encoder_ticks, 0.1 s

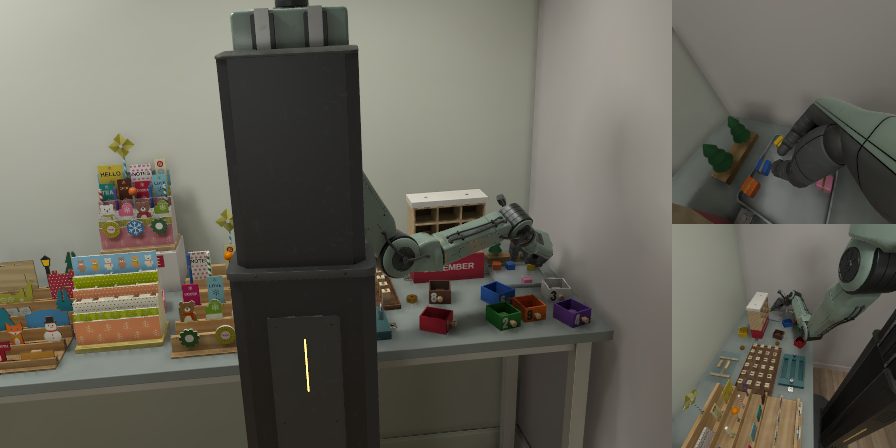R joints 64 24 74 28 -57 25, 500 -555 63, 64 22 -73, 19 -97 -13, 1, tips 19 42 149, 22 71 150, 8 52 89, -13 49 80. Torso joints 665. Base. Camera -1219 -98 781, 94 3 -33, 1 -100 -5
2781,2318,2894,2366,1397,2333,1,19,42,149,22,71,150,8,52,89,-13,49,80,665,0,0,2048

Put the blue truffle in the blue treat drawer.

2775,2318,2889,2361,1405,2338,1,19,41,148,21,71,150,8,52,89,-13,49,80,665,0,0,2048
